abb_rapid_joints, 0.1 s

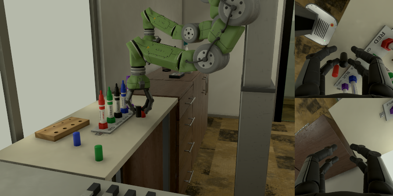R joints 23 -25 92 47 117 151 34, 442 -351 204, 0 0 -100, 50 87 0, 31, tips 19 -24 147, 18 24 146, -18 23 147, -18 -23 146. L joints -16 -51 68 84 44 -125 -90, 331 125 66, 0 0 -100, 87 50 0, 35, tips 19 25 147, 18 -25 147, -18 -18 145, -18 18 145. Torso joints 784. Base. Camera -64 1125 398, 33 -91 -25, -94 -33 -2
T_ROB_R: MoveAbsJ [22.9,-24.8,91.8,47.1,117.1,150.9,34.3], vmax, fine, tool0;
T_ROB_R: g_MoveTo 31.4;
T_ROB_R: Set_thumb [18.6,-23.8,146.8];
T_ROB_R: Set_index [18.4,23.6,146.5];
T_ROB_R: Set_middle [-18.4,23.5,146.5];
T_ROB_R: Set_ring [-18.4,-23.2,146.5];
T_ROB_L: MoveAbsJ [-16.4,-51.5,68.5,83.9,43.9,-125.4,-89.6], vmax, fine, tool0;
T_ROB_L: g_MoveTo 34.7;
T_ROB_L: Set_thumb [18.7,25.3,147.0];
T_ROB_L: Set_index [18.4,-25.3,146.7];
T_ROB_L: Set_middle [-18.4,-18.1,145.4];
T_ROB_L: Set_ring [-18.4,18.0,144.8];
Set_torso [784.1];
Set_base [0.0,0.0,0.0];

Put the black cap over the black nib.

T_ROB_R: MoveAbsJ [22.9,-24.8,91.7,47.1,117.2,150.9,34.3], vmax, fine, tool0;
T_ROB_R: g_MoveTo 31.3;
T_ROB_R: Set_thumb [18.6,-23.2,146.1];
T_ROB_R: Set_index [18.4,23.9,146.5];
T_ROB_R: Set_middle [-18.4,23.2,146.6];
T_ROB_R: Set_ring [-18.4,-23.5,146.5];
T_ROB_L: MoveAbsJ [-16.4,-53.9,78.4,82.1,50.6,-135.4,-83.0], vmax, fine, tool0;
T_ROB_L: g_MoveTo 34.8;
T_ROB_L: Set_thumb [18.7,25.4,147.0];
T_ROB_L: Set_index [18.4,-25.8,146.6];
T_ROB_L: Set_middle [-18.4,-12.6,143.6];
T_ROB_L: Set_ring [-18.4,12.5,143.0];
Set_base [-0.1,-0.1,0.0];
